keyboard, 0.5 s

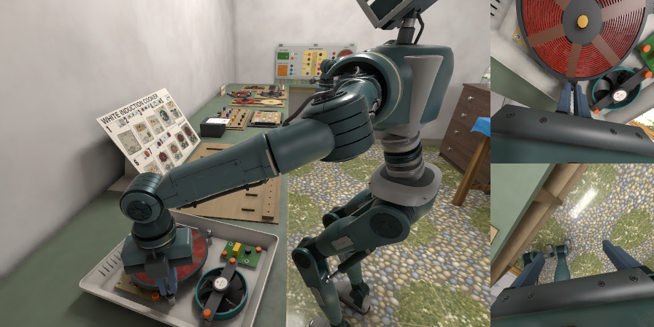R 379 353 1209, 0 100 0, 68 0 73, 110. L -152 431 311, 0 100 0, 98 0 18, 7. Base. Camera 1275, 0 47 88, 100 1 0

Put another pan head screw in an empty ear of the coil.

L> a1 e50 x7
